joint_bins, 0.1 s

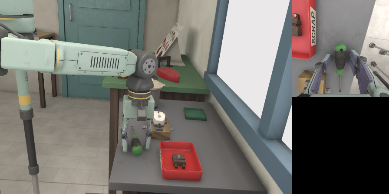R joints 59 100 -95 118 -83 81 121, 656 0 728, 0 0 -100, -89 -46 0, 54. Torso joints 546. Base. Camera 879 -623 1123, -29 89 -35, 94 33 6

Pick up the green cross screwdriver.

128 128 128 128 128 128 129 54 128 128 128 128
